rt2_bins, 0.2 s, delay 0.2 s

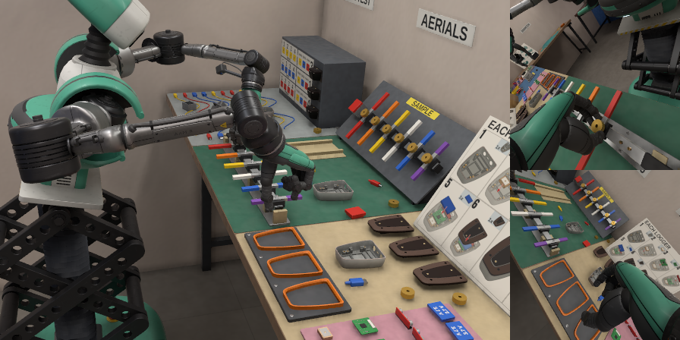R 397 -502 173, 0 0 -100, 91 42 0, 32, tips 15 14 125, 15 79 125, 7 44 74, -10 40 66, -21 39 59. L 465 53 73, 0 0 -100, 53 85 0, 16, tips 15 -32 124, 23 -64 125, 5 -63 124, -10 -42 56, -22 -42 51. Base. Camera 64 -1384 670, 27 86 -42, 96 -28 4

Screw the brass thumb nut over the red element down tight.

0 128 128 128 128 128 128 170 128 128 128 128 128 128 128 128 128 128 128 128 128 128 128 128 127 128 127 129 38 251 128 128 128 128 128 128 128 128 128 128 128 128 128 128 128 128 128 128
